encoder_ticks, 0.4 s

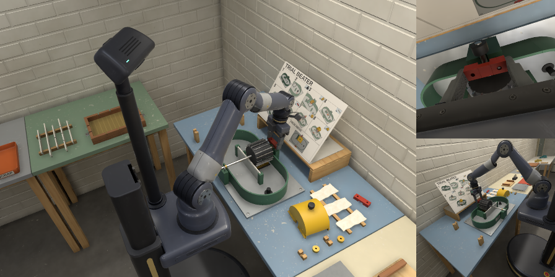R joints -20 50 67 3 71 18, 538 185 121, -16 0 -99, 0 -100 0, 67. Torso joints 533. Base. Camera -169 -756 1212, 28 69 -67, 90 -44 -7
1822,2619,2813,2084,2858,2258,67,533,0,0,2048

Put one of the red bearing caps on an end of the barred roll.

1822,2631,2816,2084,2845,2258,57,533,0,0,2048
